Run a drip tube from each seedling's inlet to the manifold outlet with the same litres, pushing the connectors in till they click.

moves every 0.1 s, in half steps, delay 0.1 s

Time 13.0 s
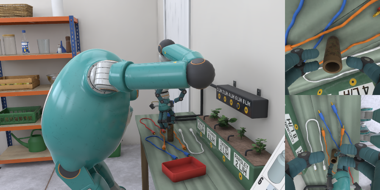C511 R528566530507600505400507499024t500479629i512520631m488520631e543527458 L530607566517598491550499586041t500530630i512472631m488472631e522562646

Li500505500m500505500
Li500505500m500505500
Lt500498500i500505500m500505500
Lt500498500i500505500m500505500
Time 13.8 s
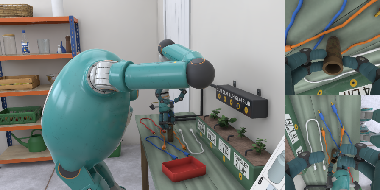C511 R528566530507600505400507499024t500479629i512520631m488520631e543527458 L530608566517598490550499586024t500523630i512483630m488481631e522562645

Li500505500
Lt500497499i500500499m500502499
Lt500494498i500501499m500504499
L500498500
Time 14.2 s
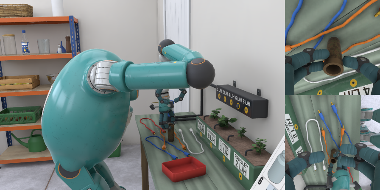C511 R528566530507600505400507499024t500479629i512520631m488520631e543527458 L530608566517598490550499586023t500524630i512487630m488480631e522562645

L500488500t500497499
L502472502t500497499m500504499
L507454509t500496498i500502499m500505498
L517446522e505458522
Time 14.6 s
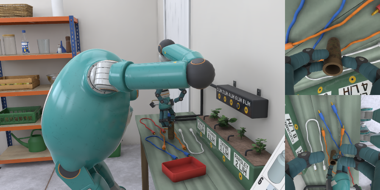C511 R528566530507600505400507499024t500479629i512520631m488520631e543527458 L531604566517598490550500587022t500522630i512486630m488480631e522561645

L537460548e488456548
L554480571
L566494584
L570498587
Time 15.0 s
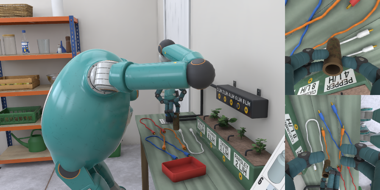C511 R528566530507600505400507499024t500479629i512520631m488520631e543527458 L540596578517598490550500587022t500522630i512486630m488481631e520553655

L570502589
L570500589
L570500589
L570500587
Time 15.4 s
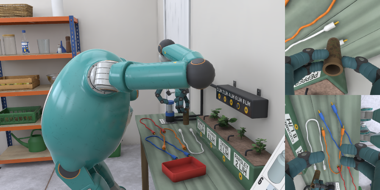C511 R528566530507600505400507499024t500479629i512520631m488520631e543527458 L555596597517598490550500587022t500522630i512486630m488481631e510548668

L566504584
L561508577
L544520555
L524532531
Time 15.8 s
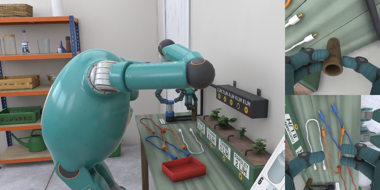C511 R528566530507600505400507499024t500479629i512520631m488520631e543527458 L569597615517598490550500587022t500522630i512486630m488481631e505545672

L512540513
L504540503
L500532500
L500520500e500502500
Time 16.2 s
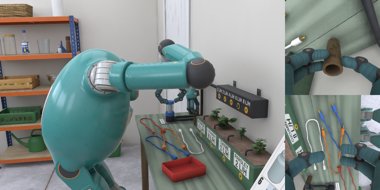C511 R528566530507600505400507499024t500479629i512520631m488520631e543527458 L571606618517598490550500587022t500522630i512486630m488481631e504549672

hold
Lt500497499m500504499
Lt500499500i500501500m500501500
Lt500501500i500499500m500499500
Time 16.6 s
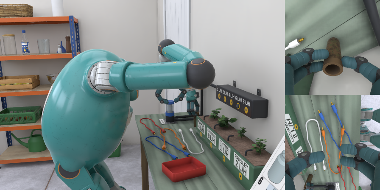C511 R528566530507600505400507499024t500479629i512520631m488520631e543527458 L571607618517598491550500587022t500522630i512486630m488481631e504549672

Lt500502500i500497500m500498500
Lt500504500i500496500m500497500
Lt500505500i500495500m500496500
Lt500510501i500485500m500489500
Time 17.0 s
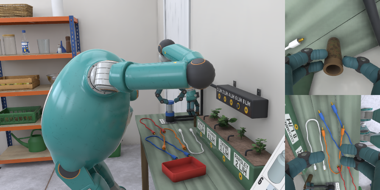C511 R528566530507600505400507499024t500479629i512520631m488520631e543527458 L571607618517598491550500587028t500525630i512484630m488478631e504549672

Lt500507501i500486500m500491499
hold
Lt500501499i500495500
hold
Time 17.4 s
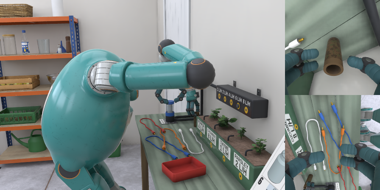C511 R528566530507600505400507499024t500479629i512520631m488520631e543527458 L571607618517598491550500587047t500533631i512470630m488469630e504549672

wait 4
L498492500
L498480500
L496460503
L495444505
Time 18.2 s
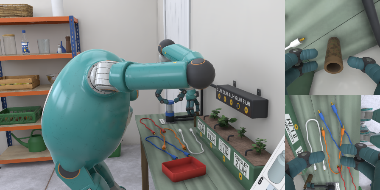C511 R528566530507600505400507499024t500479629i512520631m488520631e543527458 L571605618517598490550500587047t500533630i512469630m488468630e504548673

L495438505
L494440503
L496456501
L498472500
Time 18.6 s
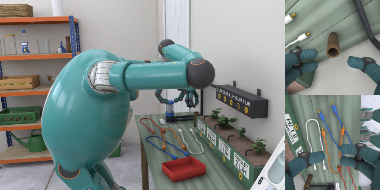C511 R528566530507600505400507499024t500479629i512520631m488520631e543527458 L570593619517598490550500587047t500533630i512469630m488468630e504542674

L498488502
hold
hold
hold
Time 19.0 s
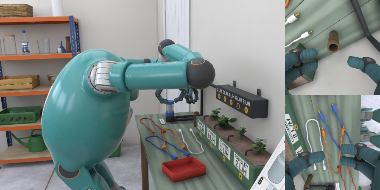C511 R528566530507600505400507499024t500479629i512520631m488520631e543527458 L569589619517598490550500587047t500533630i512469630m488468630e504540674

L498498502502510498500t500492500i500508500m500508500
L494496503505522495500t500489500i500511500m500512500
L493496505509540493500t500493500
L491496505515556490500t500497500i500505500m500505500
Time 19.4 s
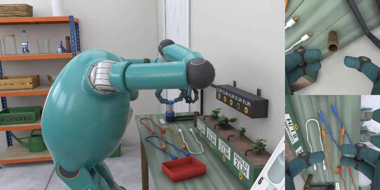C511 R528566530507600505400507499024t500479629i512520631m488520631e543527458 L569588619518598491560496580032t500525630i512476630m488476630e503540675

L491496507517564488500t500499500i500502500m500502500
L491496507518566485500t500499500
L491496505518568487500t500497499
L491496505521568489500t500500499i500502500m500502500
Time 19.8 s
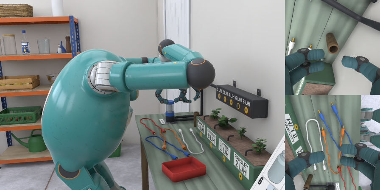C511 R528566530507600505400507499024t500479629i512520631m488520631e543527458 L567587621524597494589481542027t500523630i512480630m488480630e500538677

L493496505523568489500t500498500i500501500m500501500e489484508
L494498503523568489500t500499500i500501500m500501500e489482508
L494496503523568489500i500499500m500499500
L493498505523568489500
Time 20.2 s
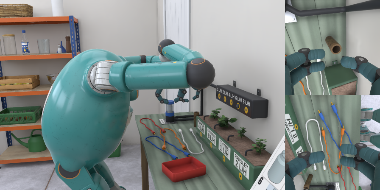C511 R528566530507600505400507499024t500479629i512520631m488520631e543527458 L565587622529596497595471489024t500522629i512481630m488481630e498535678

L493498505525566491500
L494496503527566492500
L494496503527566492500
R502502502 L495498505527566492500
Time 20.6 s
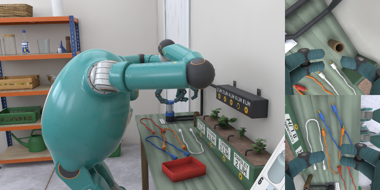C511 R528566530507600505400507499024t500479629i512520631m488520631e543527458 L564586623534594499575472440025t500521629i512480630m488480630e495533680

R508508515 L495498505527566492500
R517516534502500498500 L492498503529566494500
R533528564507500491500 L495498505531564494500
R546540587516500482500 L495498505531564494500
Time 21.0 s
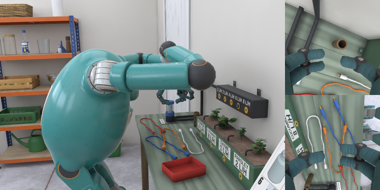C511 R531569535509599506400509499024t500479629i512520631m488520631e544528461 L563585624539592502535487407025t500521629i512480630m488480630e493531681

R549548596532500465500 L495498505531564494500e489482506
R549550598543500456500 L492496503532564496500
R550548600539500462500 L492494503534564495500
R552546604527500478500 L494498503534562497500
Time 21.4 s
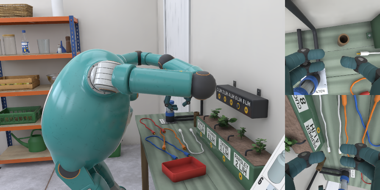C511 R543579557532590528405533503024t500479629i512520631m488520631e548538470 L562584625544590504488510401025t500521629i512480630m488480630e491528682

R551542596501500504500 L495500507532558498500
R548538586477498527500 L495498505530552498500
R542534575468498535500 L495496505528548496500
R535534562468500533500 L494498503526544499500
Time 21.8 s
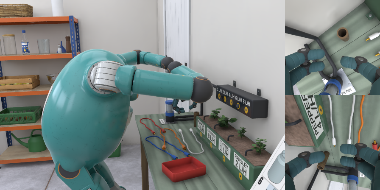C511 R554588577524594524403525502024t500479629i512520631m488520631e549545487 L561584626547588506450533420025t500521629i512480630m488480630e489526683

R529534553470500530500 L494498503526542499500
R526538547473500526500 L494496503528546498500
R524544541480502519500 L493496505532552500500
R518552532489502510500 L493496507536556499500
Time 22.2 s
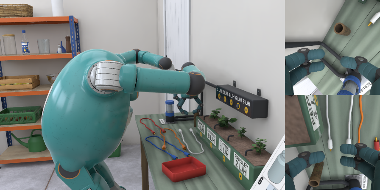C511 R559596588503600503400503498024t500479629i512520631m488520631e548543510 L559583626551586508427547451025t500521629i512480630m488480630e488525683

R513558518 L491496507538556499500e486482504
R507550507 L491496505532548500500
R504536501 L493496505522532499500
R502522500 L494500503514518500500
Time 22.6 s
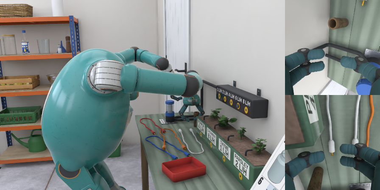C511 R561607591500600500400500499024t500479629i512520631m488520631e544547519 L558582628554583509417555494025t500521629i512480630m488480630e485522684

hold
R500502500 L500498500500502500500
hold
hold
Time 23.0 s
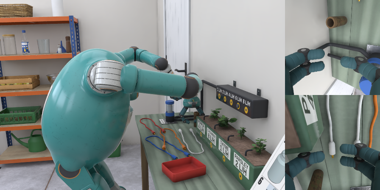C511 R562609591500600500400500499024t500479629i512520631m488520631e543548519 L557582628555583510417555501025t500521629i512480630m488480630e484521684

R500506502
R502514502500498498500
R502528502501498490500
R501538504502498486500
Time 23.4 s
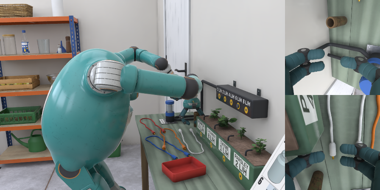C511 R562611591502600500400502498024t500479629i512520631m488520631e543549520 L557582628555583510417555500025t500521629i512480630m488480630e484521684

R501540506500498488500
R501534508499498492500
R501528506
R501524504t500505500i500496500m500496500
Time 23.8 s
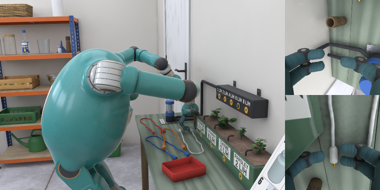C511 R562619593510600500401510497024t500479629i512520631m488520631e542552520 L557582628555583510417555500025t500521629i512480630m488480630e484521684

R499518504t500506500i500495500m500495500
R499510504i500495500m500495500
R500504502t500503500i500495500m500495500
Rt500502500i500495500m500495500
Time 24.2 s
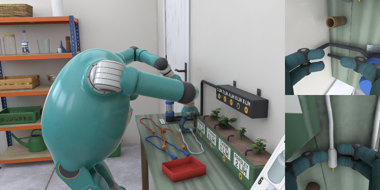C511 R562622594510600500401510497014t500484629i512515631m488515630e541554522 L557582628555583510417555500025t500521629i512480630m488480630e484521684

Rt500498500i500495500m500495500
Ri500495500m500501500
Rt500503498i500499499m500499499
Rt500510495i500496497m500495497
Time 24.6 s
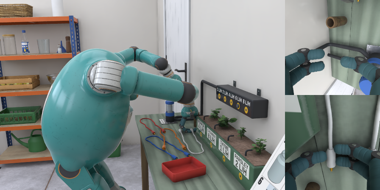C511 R562623594510600500401510497011t500482630i512510630m488512630e541554522 L557582628555583510417555500025t500521629i512480630m488480630e484521684

Rt500515491i500492495m500490495
Rt500511494i500493496m500492496 L500500500
R502498500i500492496m500492496
R502488500t500509495
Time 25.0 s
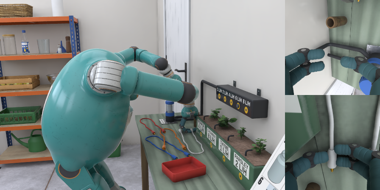C511 R562623594510600500401510497008t500486628i512510630m488512629e541554522 L557582628555583510417555500025t500521629i512480630m488480630e484521684

R500472498m500491496
R493450495502500498500
R488434489506498497500
R481432480515494490500
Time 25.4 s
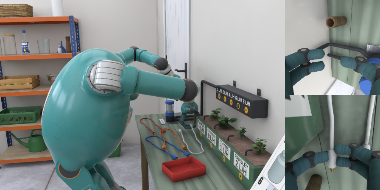C511 R561615593511599501401511497008t500486628i512510630m488511630e542551520 L557582628555583510417555500025t500521629i512480630m488480630e484521684

R474436473526490480500
R467440466533486475500t500511494i500491496m500491496 L499502494
R458438457534480471500t500512493i500490495m500490495 L496506482501500504500
R449436452530476470500t500513492i500489494m500488494 L492512471499500508500
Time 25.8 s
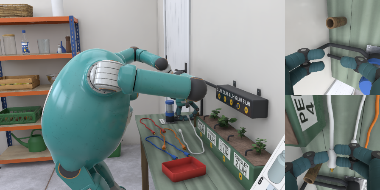C511 R556601587525594522404528492007t500486628i512510630m488511630e548547503 L557582627555583510416555500025t500521629i512480630m488480630e484521684

R438426444517472478500t500512493i500490495m500489495 L487522447494500517500
R431416437500470486500t500513492i500489494m500488494 L481534420489502526500
R430414433489472491500t500514492i500488494e507432461 L479542402488502534500
R433418436487474496500i500488493e504428469 L476546396489500542500
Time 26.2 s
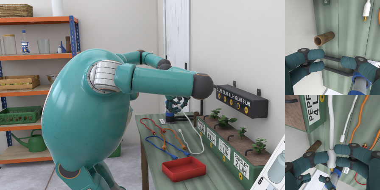C511 R542584574534587537413544476007t500486629i512510630m488511630e550541485 L553588613542591505409542499025t500521629i512480630m488480630e495526680

R447438451492482499500m500487493e499446478 L479548406492500547500
R465460466496492499500 L486550423495502551500
R482482484498496500500i500489494m500488494 L490550443497502541500
R494494497t500510495i500491496m500491496 L493550461499500524500
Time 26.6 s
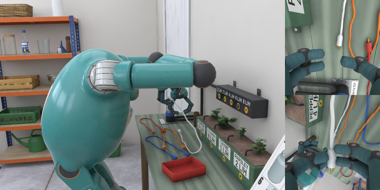C511 R532572565532587536417545466007t500487629i512510630m488511630e550530479 L549599594508600500400508498025t500521629i512480630m488480630e514536665

L493552477499500510500
Rt500511494i500491495 L496552488e505524489
Rm500490495 L497540496
L500526498
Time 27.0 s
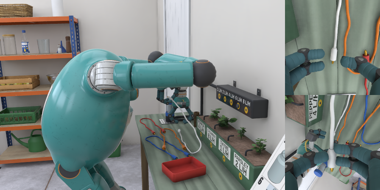C511 R532572565532588536417544465007t500486629i512510631m488511631e550529479 L547610590500600500400500498025t500521629i512480630m488480630e519543659

L500512500
hold
hold
L500500500
L500502500
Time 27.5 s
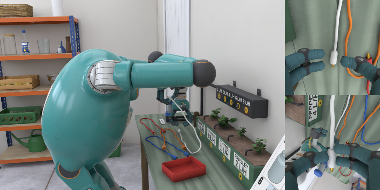C511 R532572565531588536417544465007t500486629i512510631m488511631e550529479 L547613590501600500400501498025t500521629i512480630m488480630e519544659

L498508502500500502500
L497516506501502506500
L495528509499506510500
L493538511500510512500
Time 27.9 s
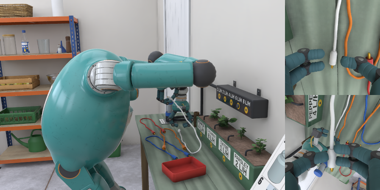C511 R532572565531588536417544465007t500486629i512510631m488511631e550529479 L547615591498600500400498499025t500521629i512480630m488480630e519545659

L495538511499506510500
L499532508t500497500i500503500m500503500
L501522506t500495500i500505500m500505500
L501514504
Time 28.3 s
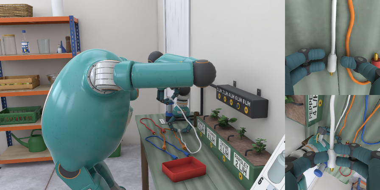C511 R532572565531588536417544465007t500486629i512510631m488511631e550529479 L546623593492600500400492503022t500520629i512481630m488481630e518549659

Lt500497500i500505500m500505500
Lt500497500i500505500m500504500
Lm500504501
Lt500499500i500504501m500504501
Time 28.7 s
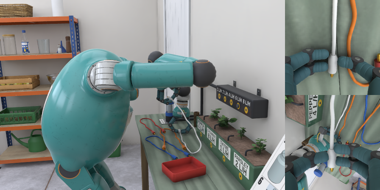C511 R532572565531588536417544465007t500486629i512510631m488511631e550529479 L546624593492600500400492503012t500516629i512487630m488486630e517550659

Lt500502500i500504501m500499501
Li500505500
Lt500497499i500501499m500502500
Lt500490496i500505497m500507498
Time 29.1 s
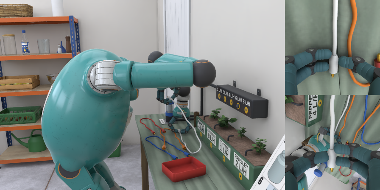C511 R532572565531588536417544465007t500486629i512510631m488511631e550529479 L546624593492600500400492503011t500517630i512491631m488487630e517550659

Lt500487493i500507495m500509496
L500500500t500492495i500504497m500505497
L500498500t500499498i500497499m500499499
L502496500t500504501i500492501m500494501
